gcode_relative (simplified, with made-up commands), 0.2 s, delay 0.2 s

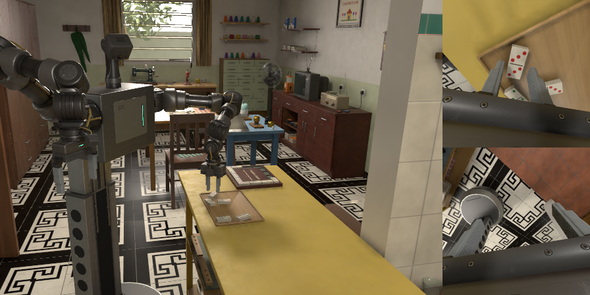R 352 -541 344, 0 0 -100, 0 -100 0, 110. L 397 244 45, 0 0 -100, 100 0 0, 38. Base. Camera 1114 -1291 734, -39 88 -28, 91 41 2

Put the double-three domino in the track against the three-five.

T2 G91 G1 X-0.2 Y0.4 Z-4.9
